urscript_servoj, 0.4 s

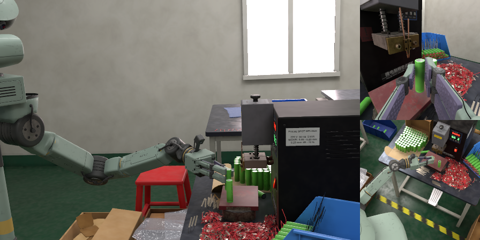R joints -19 49 72 100 -98 -36 -136, 654 -488 110, -5 -99 -9, -100 5 0, 17. Torso joints 585. Camera -159 -1353 529, 59 78 -21, 79 -61 -6
servoj([-0.3374, 0.8636, 1.2480, 1.7478, -1.7121, -0.6368, -2.3707])
rq_move(219)
set_torso([0.585])

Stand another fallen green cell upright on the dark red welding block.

servoj([-0.3228, 0.8072, 1.2362, 1.7273, -1.7657, -0.5978, -2.2721])
rq_move(255)
